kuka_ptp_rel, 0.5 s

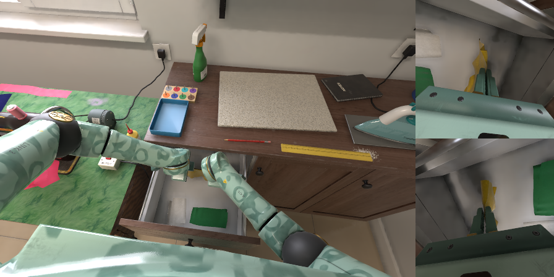R joints 23 -7 -46 65 149 82 116, 432 17 692, 32 0 -95, -95 0 -32, 6. L joints 64 25 -116 84 -164 60 169, 439 146 691, 34 2 -94, 94 1 34, 2. Torso joints 365. Base. Head 8 56. Camera 127 10 1389, 55 8 -83, 14 -99 0

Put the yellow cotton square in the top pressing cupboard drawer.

R: PTP_REL {A1 -0.83, A2 -0.28, A3 0.19, A4 -0.78, A5 0.08, A6 -0.16, A7 -0.13}
R: GRIP(7.2)
L: PTP_REL {A1 -1.23, A2 -0.23, A3 0.05, A4 -0.45, A5 0.08, A6 -0.20, A7 -0.08}
L: GRIP(1.0)
